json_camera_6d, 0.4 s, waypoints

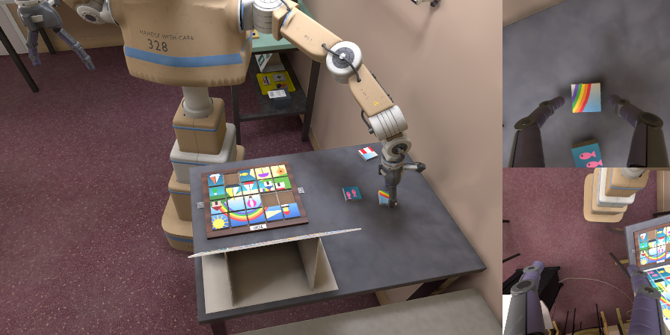R -479 -266 806, 1 66 75, 99 10 -10, 126, tips 0 -74 146, 0 74 147. L 445 84 1019, 25 66 71, -15 75 -65, 68, tips 0 42 146, 0 -42 146. Base. Camera 860, -1 -66 -75
{"right": {"position": [-0.479, -0.266, 0.806], "rotation": [0.139, -0.747, 0.650, 0.990, 0.097, -0.100], "gripper": 0.126, "thumb": [0.000, -0.074, 0.146], "index": [0.000, 0.074, 0.147]}, "left": {"position": [0.445, 0.084, 1.019], "rotation": [0.957, -0.050, -0.286, -0.155, 0.745, -0.649], "gripper": 0.068, "thumb": [0.000, 0.042, 0.146], "index": [0.000, -0.042, 0.146]}, "base": [0.000, 0.000, 0.000]}

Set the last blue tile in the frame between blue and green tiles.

{"right": {"position": [-0.480, -0.266, 0.806], "rotation": [0.139, -0.747, 0.651, 0.990, 0.098, -0.099], "gripper": 0.126, "thumb": [0.000, -0.074, 0.146], "index": [0.000, 0.074, 0.147]}, "left": {"position": [0.443, 0.095, 1.032], "rotation": [0.957, -0.050, -0.285, -0.155, 0.745, -0.649], "gripper": 0.033, "thumb": [0.000, 0.029, 0.146], "index": [0.000, -0.029, 0.147]}, "base": [0.000, 0.000, 0.000]}
